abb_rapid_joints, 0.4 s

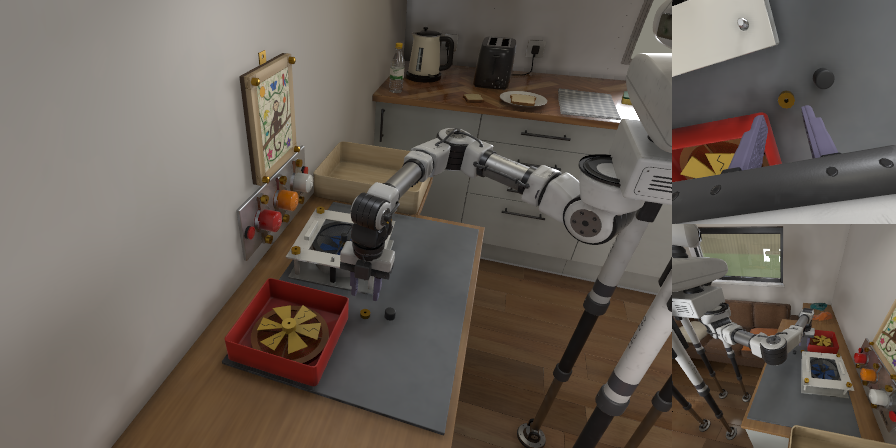R joints 31 95 -90 108 -86 89 -14, 684 187 88, 1 -1 -100, -100 -2 -1, 40. Torso joints 587. Base. Camera 487 916 798, 29 -77 -57, -94 -34 0
MoveAbsJ [30.8,94.5,-89.7,107.8,-86.5,89.2,-14.3], vmax, fine, tool0;
g_MoveTo 40.2;
Set_torso [587.3];
Set_base [0.0,0.0,0.0];

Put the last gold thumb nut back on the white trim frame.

MoveAbsJ [30.8,90.9,-92.4,108.0,-90.1,87.5,-26.5], vmax, fine, tool0;
Set_base [-0.1,-0.1,0.0];
